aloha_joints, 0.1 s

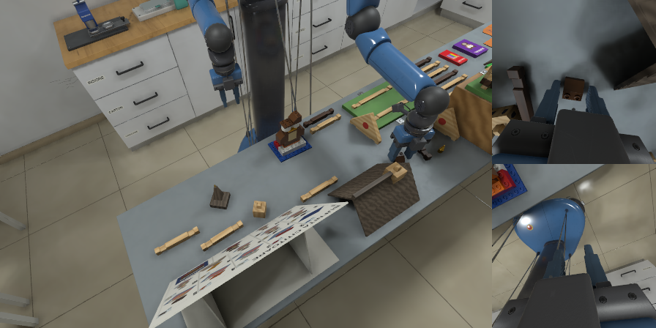R joints -2 -46 139 0 -94 2, 166 -213 152, 0 0 -100, 0 -100 0, 34. L joints 7 10 74 0 -84 -16, 485 263 26, 0 0 -100, -16 -99 0, 43. Torso joints 747. Base. Camera 892 -285 750, -60 7 -80, 26 96 -11
[0.117, 0.167, 1.299, 0.000, -1.467, -0.276, 0.46, -0.035, -0.798, 2.435, 0.000, -1.635, 0.035, 0.36, 0.747, 0.000, 0.000, 0.000]

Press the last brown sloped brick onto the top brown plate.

[0.117, 0.170, 1.278, 0.000, -1.448, -0.276, 0.46, -0.035, -0.799, 2.435, 0.000, -1.634, 0.035, 0.36, 0.747, 0.000, 0.000, 0.000]
